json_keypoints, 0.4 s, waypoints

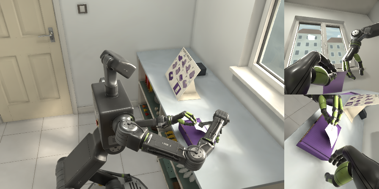R 572 -185 892, 18 -26 -95, 21 95 -22, 31, tips 15 24 124, 21 70 125, 4 70 125, -12 71 122, -28 73 109. L 505 -42 903, 63 -75 -18, -37 -9 -93, 0, tips 16 -41 124, 22 -52 125, 4 -52 125, -12 -50 121, -27 -49 109. Base. Camera -153 -1044 1905, 25 79 -56, 95 -30 1
{"right": {"points": [549.7, -154.1, 1005.8, 566.4, -208.9, 897.3, 577.1, -160.7, 886.4], "thumb": [15.1, 24.1, 123.9], "index": [21.1, 69.7, 125.2], "middle": [4.1, 69.7, 124.8], "ring": [-12.0, 70.6, 121.7], "little": [-27.5, 72.8, 109.3]}, "left": {"points": [429.4, 48.7, 924.9, 501.7, -42.4, 893.8, 509.1, -40.7, 912.3], "thumb": [15.5, -41.2, 123.7], "index": [21.6, -51.6, 125.1], "middle": [3.6, -52.4, 125.0], "ring": [-12.0, -49.6, 120.7], "little": [-27.1, -49.4, 108.8]}, "base": [0.0, 0.0, 0.000]}

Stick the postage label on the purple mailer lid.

{"right": {"points": [550.9, -138.2, 1002.4, 567.5, -193.4, 894.1, 578.3, -144.7, 883.0], "thumb": [15.2, 23.8, 123.9], "index": [21.1, 70.3, 125.2], "little": [-27.5, 72.7, 109.3]}, "left": {"points": [426.8, 49.3, 895.5, 499.5, -41.7, 865.1, 506.6, -40.1, 883.7], "thumb": [16.1, -49.5, 120.5], "index": [20.7, -44.5, 122.3], "middle": [4.0, -50.6, 123.7], "ring": [-12.7, -50.1, 121.1]}, "base": [0.0, -0.2, 0.000]}
